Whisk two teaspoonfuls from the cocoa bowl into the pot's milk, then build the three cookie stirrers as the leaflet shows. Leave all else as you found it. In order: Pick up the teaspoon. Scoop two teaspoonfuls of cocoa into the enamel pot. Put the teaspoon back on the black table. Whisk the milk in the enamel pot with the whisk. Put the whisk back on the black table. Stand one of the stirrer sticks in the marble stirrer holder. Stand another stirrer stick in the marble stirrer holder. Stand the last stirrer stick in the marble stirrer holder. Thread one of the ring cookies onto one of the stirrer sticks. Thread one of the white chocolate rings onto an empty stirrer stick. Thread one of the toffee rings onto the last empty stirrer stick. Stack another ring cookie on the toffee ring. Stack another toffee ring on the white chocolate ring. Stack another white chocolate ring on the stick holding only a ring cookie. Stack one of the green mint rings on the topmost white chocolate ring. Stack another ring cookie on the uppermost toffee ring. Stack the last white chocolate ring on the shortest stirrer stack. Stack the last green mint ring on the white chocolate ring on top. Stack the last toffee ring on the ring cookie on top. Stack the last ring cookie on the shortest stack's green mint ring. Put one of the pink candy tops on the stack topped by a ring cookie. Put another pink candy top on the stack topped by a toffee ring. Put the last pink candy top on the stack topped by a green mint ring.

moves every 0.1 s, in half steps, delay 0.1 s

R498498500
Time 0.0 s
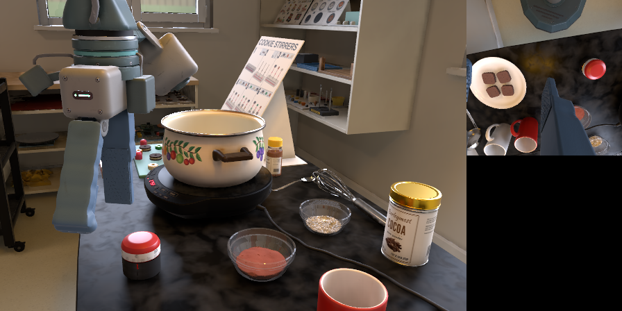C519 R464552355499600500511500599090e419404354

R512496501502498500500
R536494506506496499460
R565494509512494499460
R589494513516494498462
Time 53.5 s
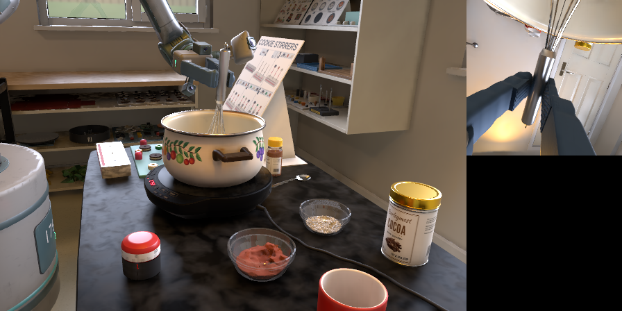C519 R496531458551518416586501552019e426448462

hold
R513498515
R517498532
R489498547
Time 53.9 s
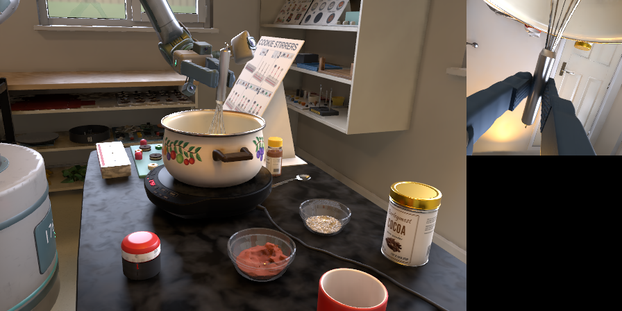C519 R497531460551518416586501552019e427450463

R446498541
R408496499
R401496444
R455496391500502500500
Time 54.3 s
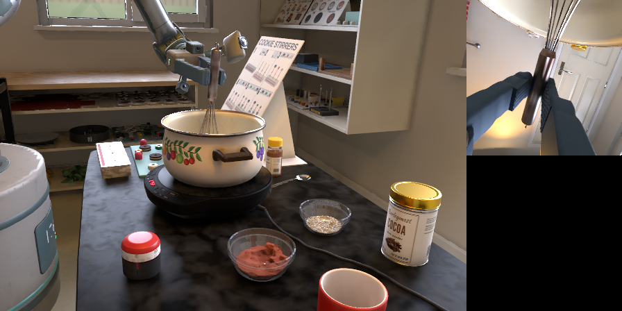C519 R486531465552517416585500553019e419446464

R527498370
R599498397
R635498455
R633496536
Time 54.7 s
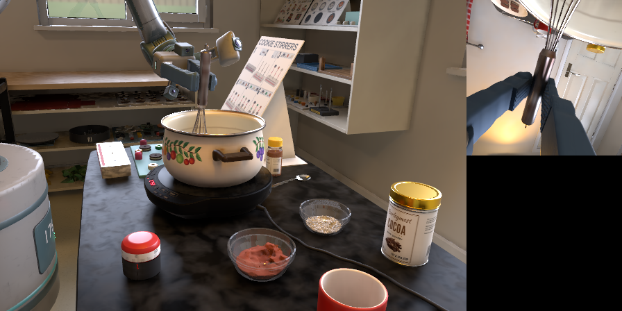C519 R494530444550518415586501551019e428444455

R603496595
R533496632
R466496635
R400496596
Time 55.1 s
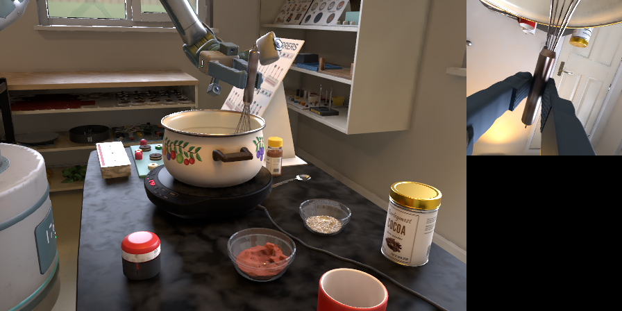C519 R510531460549518415587501550019e433453462

R364498536
R366498456
R396496397
R466498360
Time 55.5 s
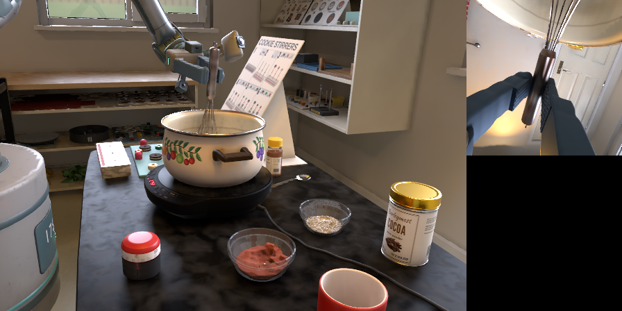C519 R484531467552517416585500553019e418446465

R532498359
R599498399
R633498457
R631498533
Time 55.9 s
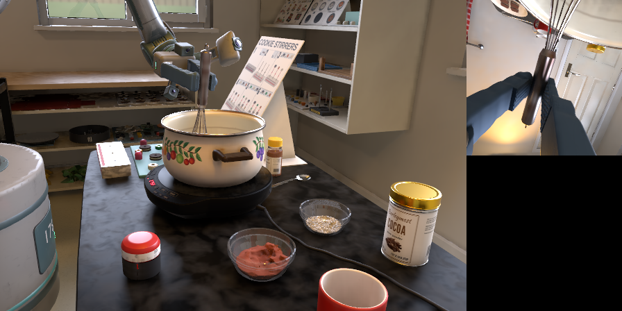C519 R490530445551517416586501552019e424442456

R601496593
R533494630
R467496631
R400496590
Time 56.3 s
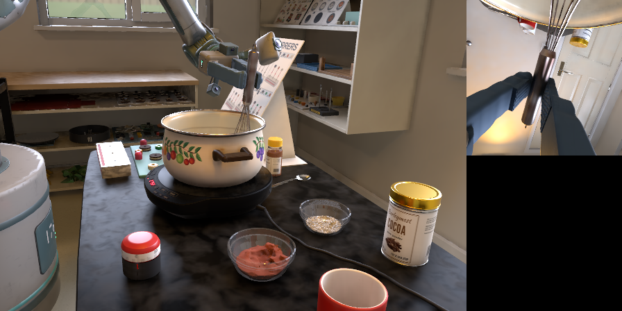C519 R509531464550518415586501551019e431455466

R370498531
R378498457
R411498405
R474498377
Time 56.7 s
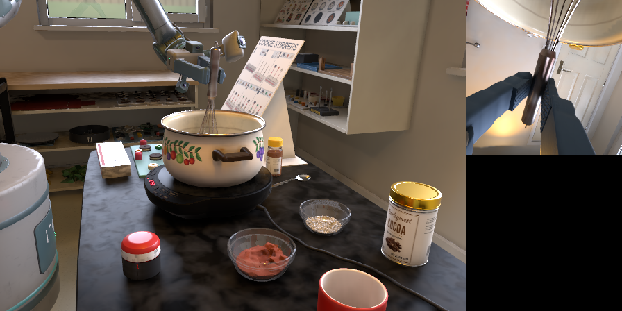C519 R486531467552517416585500553019e419447465

R532498381
R583498418
R608496469
R599496530
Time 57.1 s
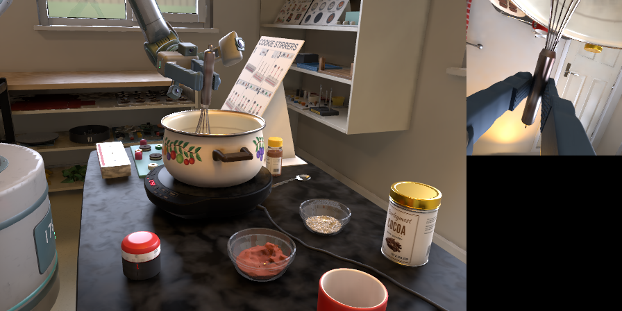C519 R491531448551517416586501552019e424443457

R573496572
R522496597
R474496594
R429498567
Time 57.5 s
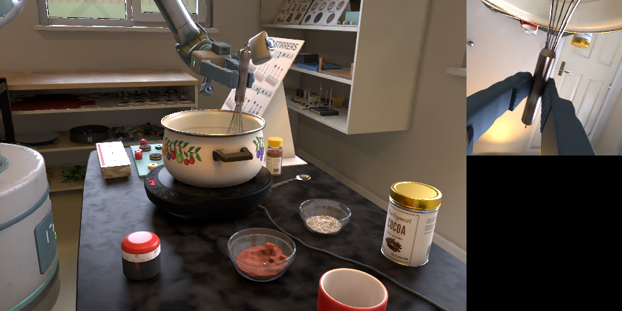C519 R505531462550518415586501551019e429453465

R403498526
R403498470
R423498426
R471498392
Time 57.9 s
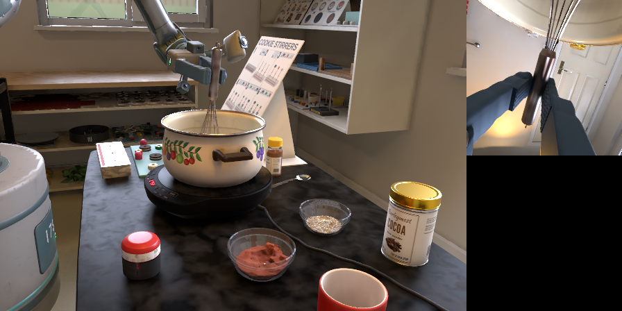C519 R487531465552517416585500553019e420447464

R521498388
R577498413
R611496459
R614496524
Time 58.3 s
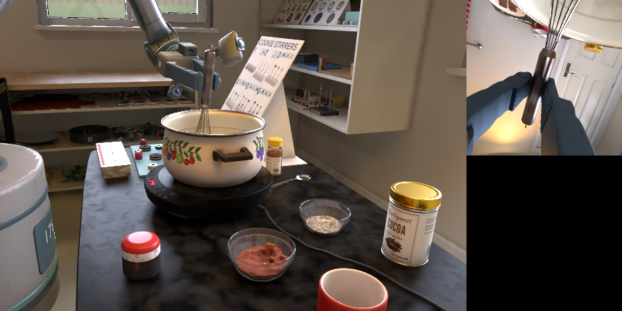C519 R494531446550517415586501551019e427444456

R592496580
R534496620
R473498628
R406496593
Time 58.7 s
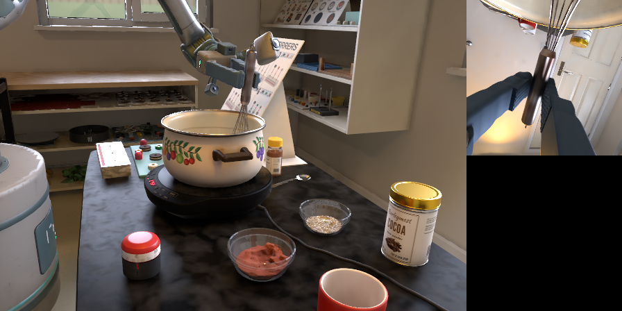C519 R508531464550518415586501551019e431455466

R368498537
R370496459
R398498399
R466498360
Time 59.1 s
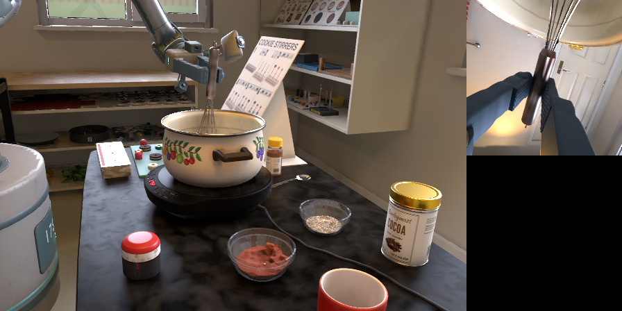C519 R484530467552517416585500553019e418446465

R532498359
R599498397
R633498457
R631498535
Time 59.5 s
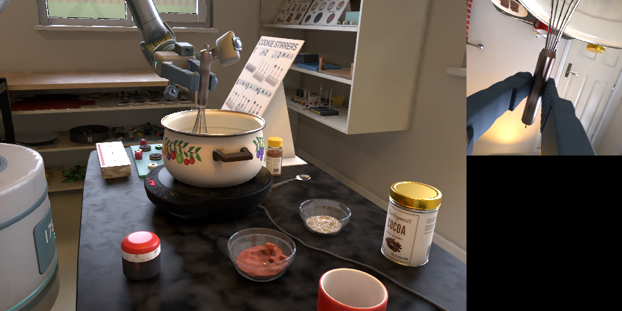C519 R494530444550518415586501551019e428444455

R601496595
R535494632
R466496633
R400498594
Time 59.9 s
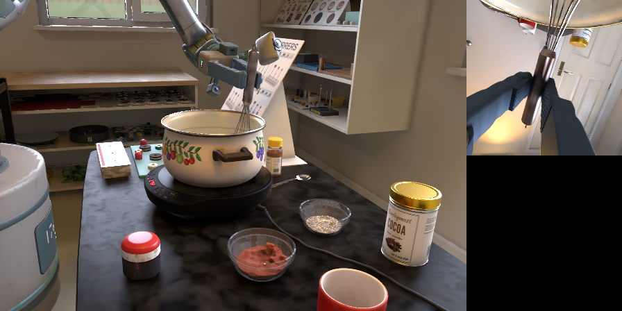C519 R509531464550518415586501551019e431455466

R364498534
R370496457
R402496398
R470498364
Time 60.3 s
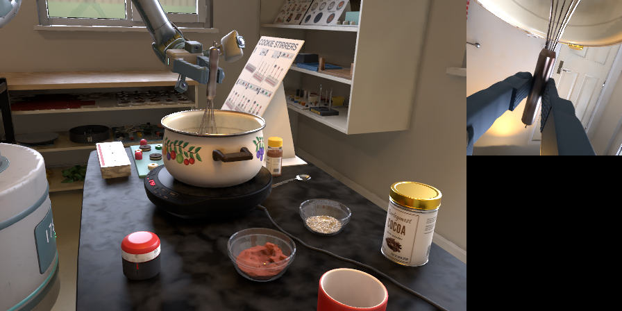C519 R487531470552517416585500553019e420450468

R534500367
R592500409
R622498464
R615496534
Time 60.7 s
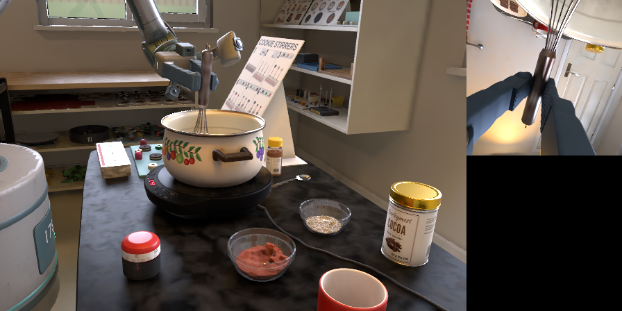C519 R494531446550518415586501551019e427444456

R584496583
R523496609
R467496605
R420496570
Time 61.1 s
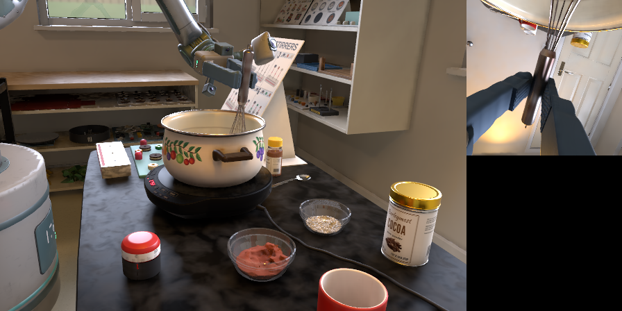C519 R507531460549518415586501550019e432452462

R397498522
R403498464
R425498430
R458498439
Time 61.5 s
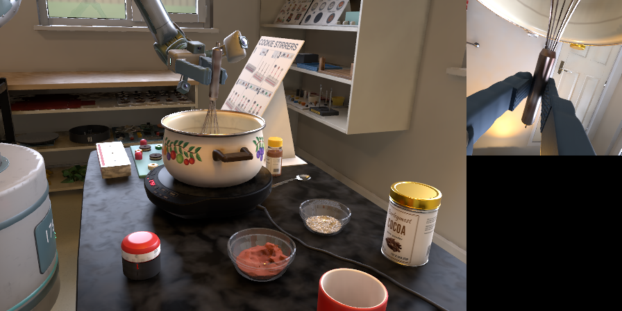C519 R489531467552517416585500553019e422449466

hold
hold
hold
hold
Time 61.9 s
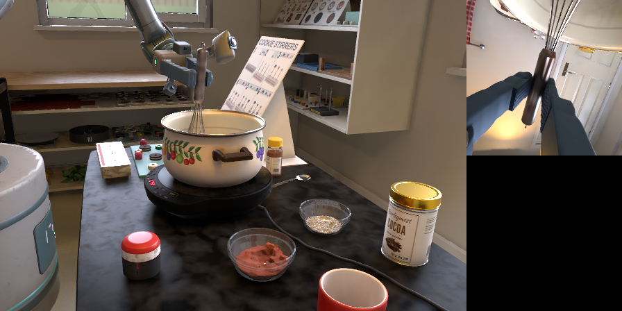C519 R484531460551517416586501552019e420446463

hold
R498496496
R499496494
hold
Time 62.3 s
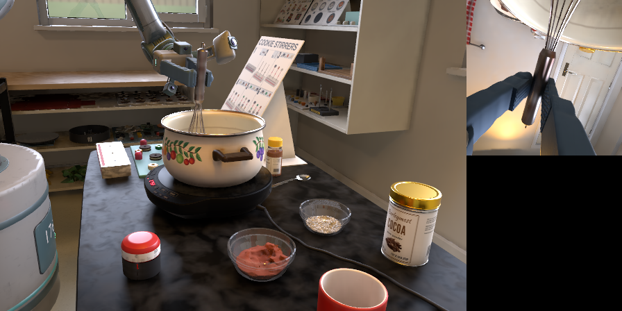C519 R484531460551517416586501552019e420445463

R498498496
hold
hold
hold
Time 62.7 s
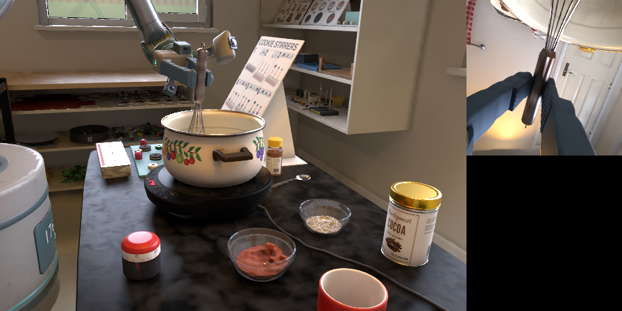C519 R484531459551517416586501552019e420445463

hold
hold
hold
hold
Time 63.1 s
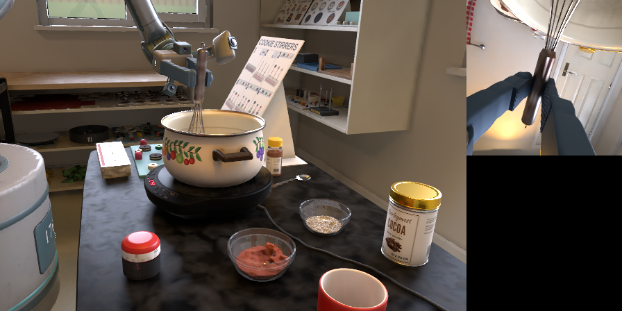C519 R484531459551517416586501552019e420445463

hold
hold
hold
hold
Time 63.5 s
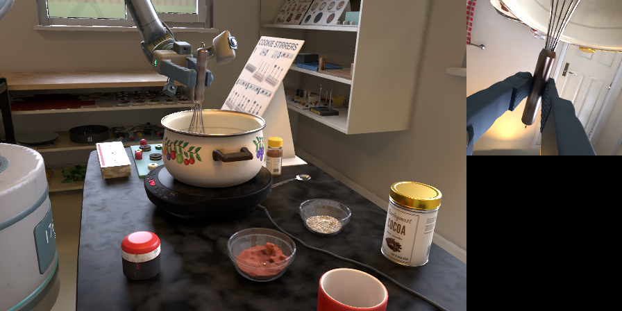C519 R484531459551517416586501552019e420445463

hold
hold
hold
hold
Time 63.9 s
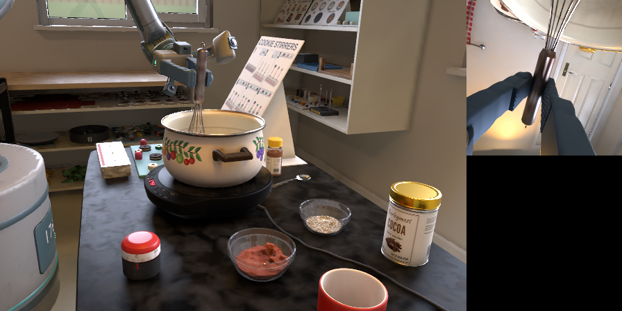C519 R484531459551517416586501552019e420445463

hold
hold
hold
hold
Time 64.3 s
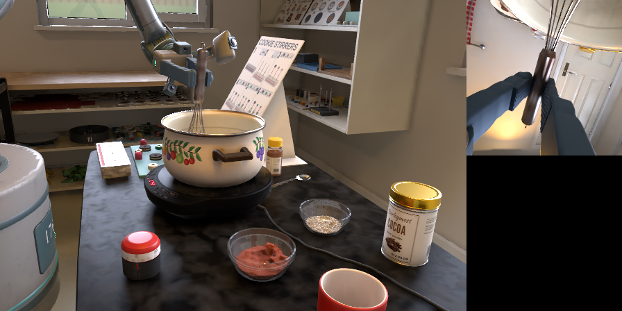C519 R484531459551517416586501552019e420445463

hold
hold
hold
hold
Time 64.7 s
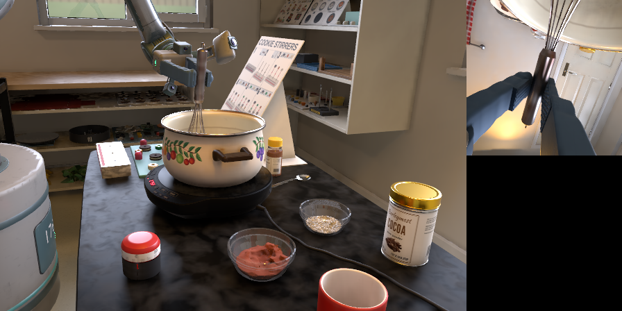C519 R484531459551517416586501552019e420445463

hold
hold
hold
hold
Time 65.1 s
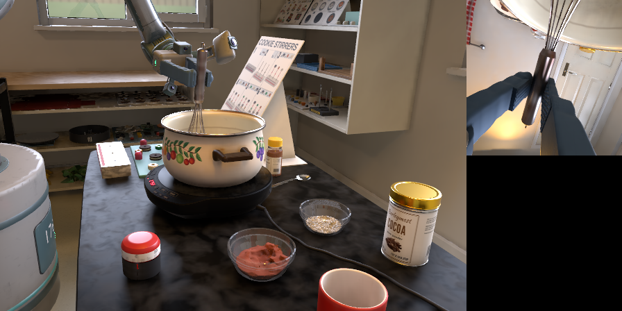C519 R484531459551517416586501552019e420445463

hold
hold
hold
hold
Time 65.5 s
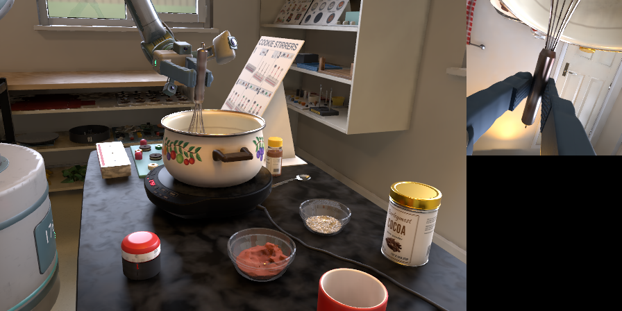C519 R484531459551517416586501552019e420445463

hold
hold
hold
hold
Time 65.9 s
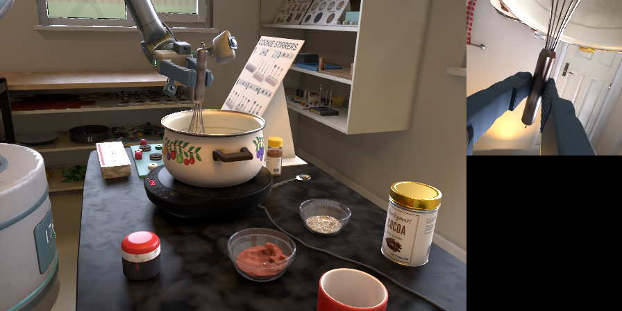C519 R484531459551517416586501552019e420445463

hold
hold
hold
hold
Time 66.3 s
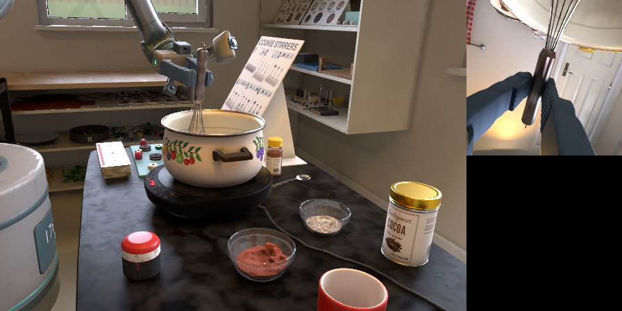C519 R484531459551517416586501552019e420445463

hold
hold
hold
hold
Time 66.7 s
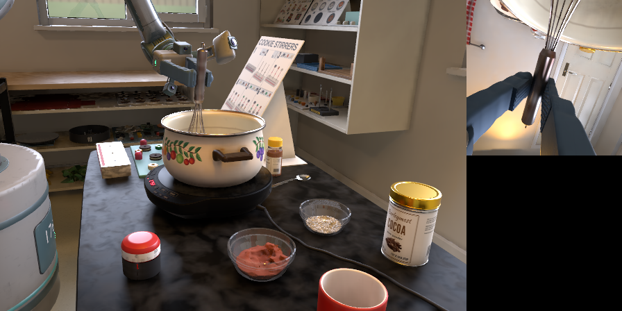C519 R484531459551517416586501552019e420445463

R507498475
R519496452
R547496436
R574496445
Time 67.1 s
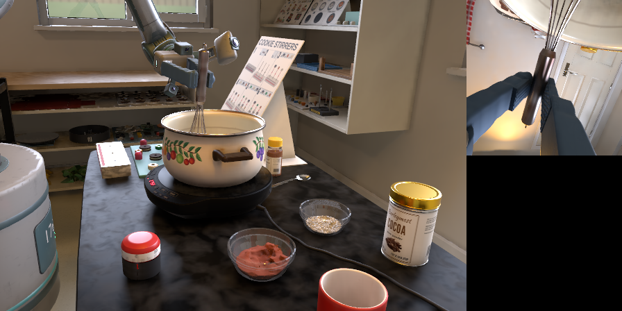C519 R486531455551517416586500552019e421444461

R590498487
R587498535
R550496579
R504496597
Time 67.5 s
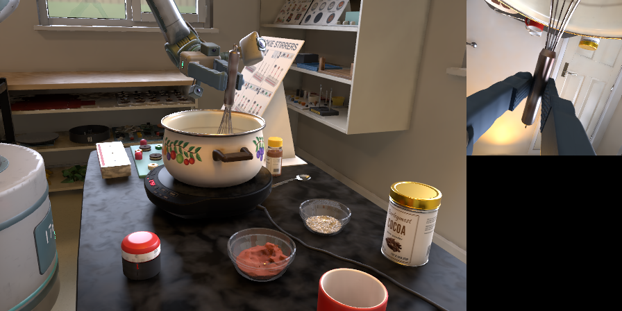C519 R502531452550518415586501551019e430447459

R448496581
R411498543
R405496484
R424496438
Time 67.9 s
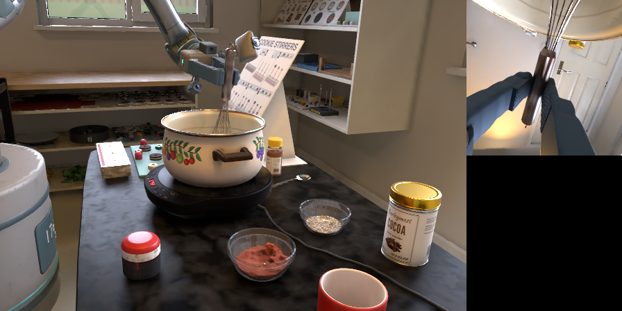C519 R496531467551517416585500552019e425451466

R477498409
R531498415
R570498461
R577496514
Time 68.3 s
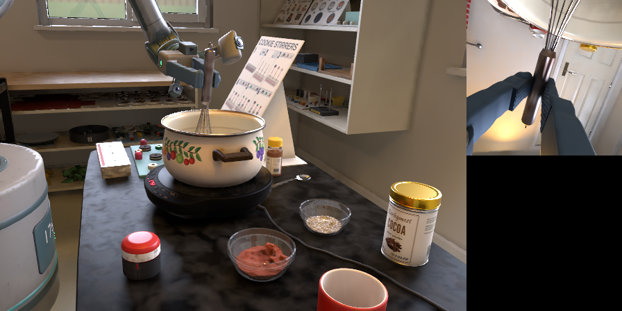C519 R492530451551517416586501552019e425445459

R531486549
R479472550
R462452522
R479440490
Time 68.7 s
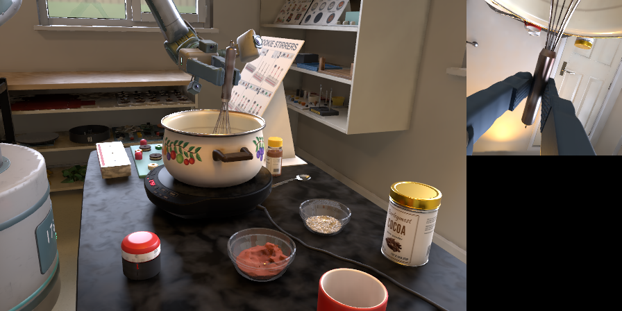C519 R496527460551517416586501552019e424446461

R500438476502502500500
R508442481504502500500
R514450477514500505500
R520458466523500512500
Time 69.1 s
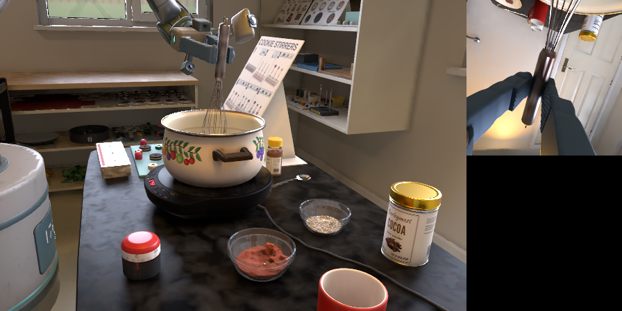C519 R496516457550520416586500551019e421438453

R525460452530500517500
R527462450534500520500
R527462448536498520500
R531462451536498520500
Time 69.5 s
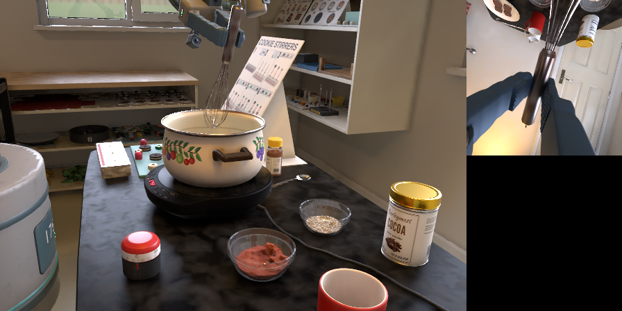C519 R501508448546543422586500551019e416428437

R542468460536500520500
R557480472536502518500
R576506488537502516500
R589528497537502514500
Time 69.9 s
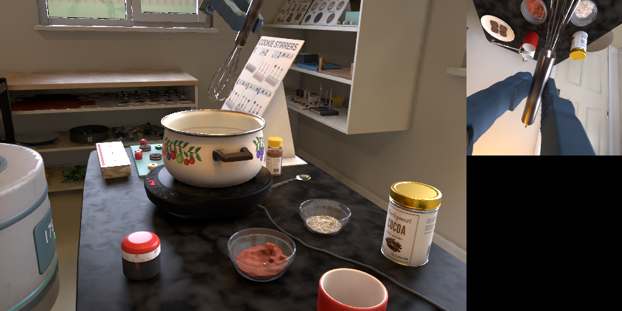C519 R511504441538567436587498550019e418425428

R594550502537502512500
R594564502537502512500
R588576501535500510500
R582584500533500507500
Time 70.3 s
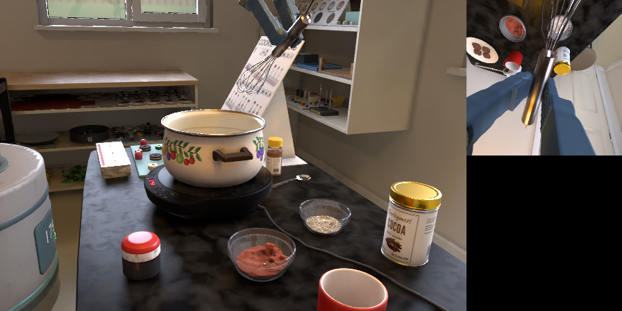C519 R531515441529584455588495547019e433433427

R576590502531502507500
R572592501531502507500
R570594503529502507500
R568596503529502507500
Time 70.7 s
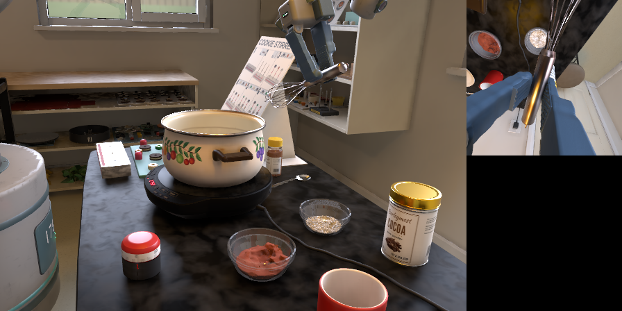C519 R545531441524593472589491544019e445441426

R564600504527502507500
R562602502526502505500
R558602502526502505500
R554604503524502504500
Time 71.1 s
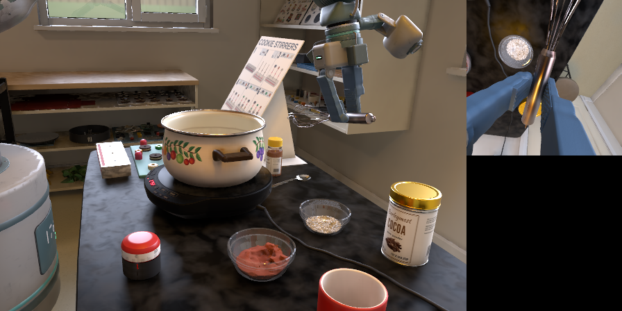C519 R561553442518598491591487540019e463459423

R550608503522500504500
R548608503522500504500
R544604504520502504500
R538600504518502502500
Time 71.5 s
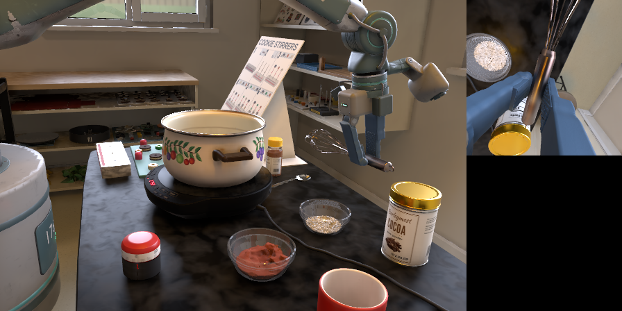C519 R570572442515599505591484538019e473474421

R522588504512500501500
R508574501
R498558502
R496546504
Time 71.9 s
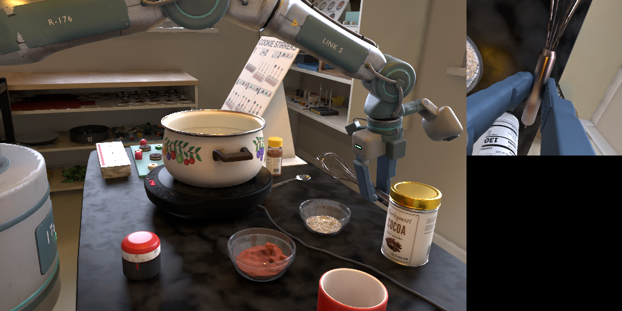C519 R577590442513598513592483536019e480492418

R496532504
R496522502
R496512500
R496504500500502500512
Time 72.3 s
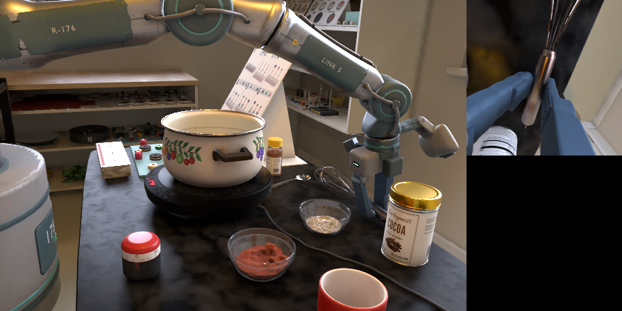C519 R577598443514598513592483536019e481497419

hold
hold
hold
hold
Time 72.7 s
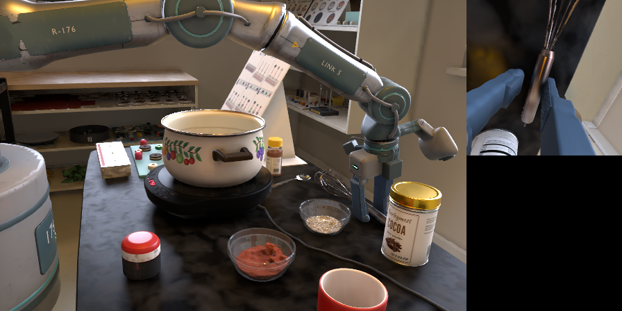C519 R576599443514598513592483535031e481498419

hold
hold
hold
R496496504
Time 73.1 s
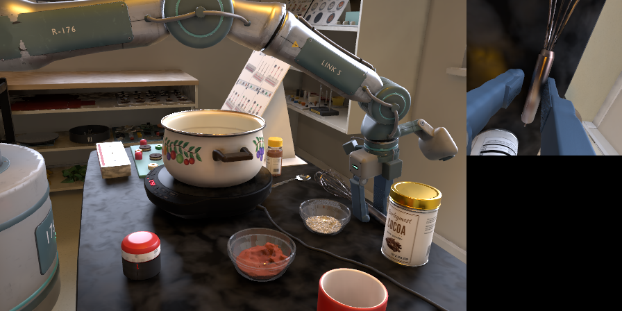C519 R576599443514598513592483535031e481498419

hold
hold
hold
R500482502
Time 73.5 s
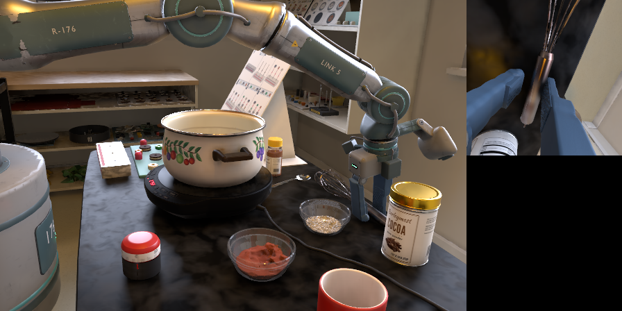C519 R576599443514598513592483535031e481497419

R500462504500498500500
R493432509500494500500
R482414514500490500500
R469400525500484500500
